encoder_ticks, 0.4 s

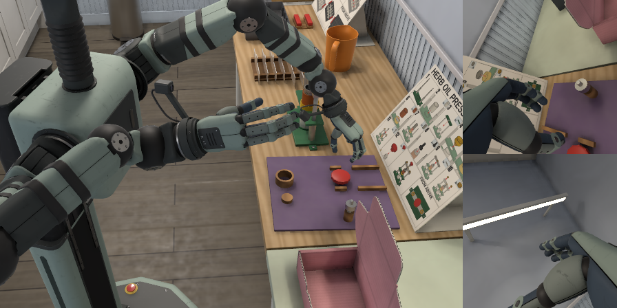R joints 143 60 73 141 37 62 31, 475 -136 604, 70 70 11, 61 -67 42, 81, tips 13 -10 103, 18 89 104, 3 90 105, -11 90 102. L joints 123 10 -23 85 -37 -5 -25, 596 306 170, 0 0 -100, -92 38 0, 41, tips 13 -12 104, 20 -66 105, 5 -66 105, -8 -34 55. Torso joints 785. Base. Camera 584 -730 1032, -21 73 -65, 96 27 -1
3680,2736,2875,3647,2465,2755,2404,81,13,-10,103,18,89,104,3,90,105,-11,90,102,3448,2164,1781,3013,1628,1996,1758,41,13,-12,104,20,-66,105,5,-66,105,-8,-34,55,785,0,0,2048

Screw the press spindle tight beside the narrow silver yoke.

3681,2736,2875,3648,2467,2755,2407,81,13,-10,103,18,89,104,3,90,105,-11,90,102,3360,2092,1865,2921,1695,2014,1828,41,13,-12,104,20,-66,105,5,-66,105,-8,-34,55,785,0,0,2048
